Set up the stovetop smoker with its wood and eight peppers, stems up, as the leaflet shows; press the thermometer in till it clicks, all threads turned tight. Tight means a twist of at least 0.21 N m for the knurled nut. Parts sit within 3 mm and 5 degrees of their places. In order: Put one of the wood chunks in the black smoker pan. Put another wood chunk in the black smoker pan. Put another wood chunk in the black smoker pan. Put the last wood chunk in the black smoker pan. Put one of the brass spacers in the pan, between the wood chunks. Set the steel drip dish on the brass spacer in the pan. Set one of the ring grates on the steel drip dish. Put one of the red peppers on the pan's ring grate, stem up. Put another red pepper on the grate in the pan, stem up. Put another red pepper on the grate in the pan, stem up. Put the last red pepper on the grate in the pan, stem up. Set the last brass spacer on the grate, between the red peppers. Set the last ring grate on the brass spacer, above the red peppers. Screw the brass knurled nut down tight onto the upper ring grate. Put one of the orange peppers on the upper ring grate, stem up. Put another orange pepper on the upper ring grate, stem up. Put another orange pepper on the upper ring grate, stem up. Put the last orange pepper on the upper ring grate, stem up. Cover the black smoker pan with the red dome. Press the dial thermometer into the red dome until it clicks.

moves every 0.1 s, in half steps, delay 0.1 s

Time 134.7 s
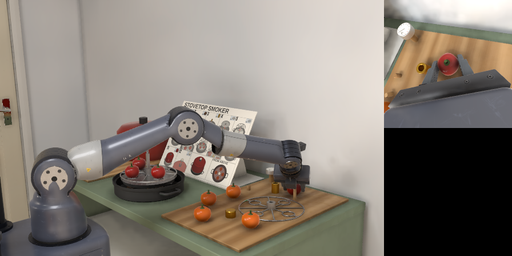C512 R583637626522570567595500469048e493566566

hold
R498482498
R498464500
R494442501498494500500
R484426503498486500500
R465420507496468500500
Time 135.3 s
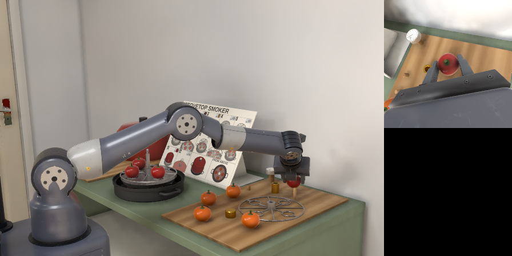C512 R582625626519571568596500473048e492561566

R441426511494448501500
R415446512488434501500
R389460510484424499500
R375474509482418496500
R373484507482416494500
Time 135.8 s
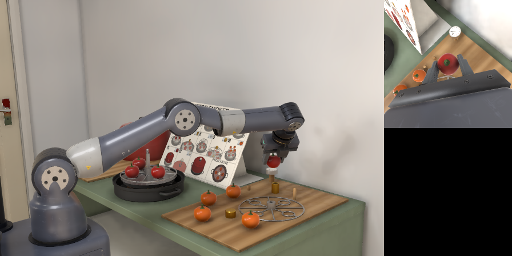C512 R555611630476580555591499541048e490559570

R373494507483414490500
R375496505483414488500
R381498501483414484500
R388498500486414481500
R398496501490414479500
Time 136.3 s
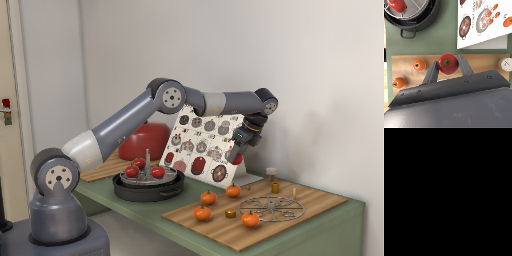C512 R527611631460589520542499591048e477543580

R407496502492414479500
R417498505496414480500
R425498507500414482500
R433498512501414486500
R444496519503416490500
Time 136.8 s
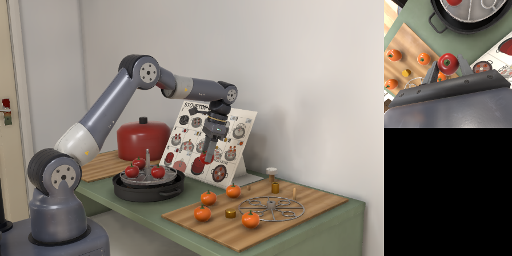C512 R505610632473596490464500593048e459528587

R449496528503414494500
R453496536502414498500
R456498544498414502500
R459498553494416503500
R458498560484418505500
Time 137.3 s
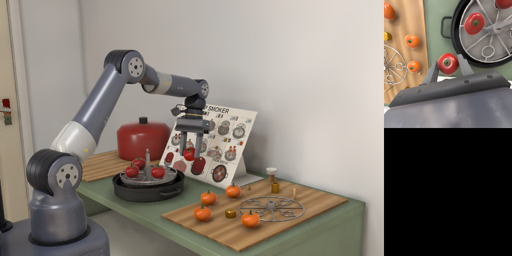C512 R492610645491596472405500531048e449528596

R454496562474420504500
R445500553458422500500
R436502542446424495500
R437508526453434490500
R442514517463442489500
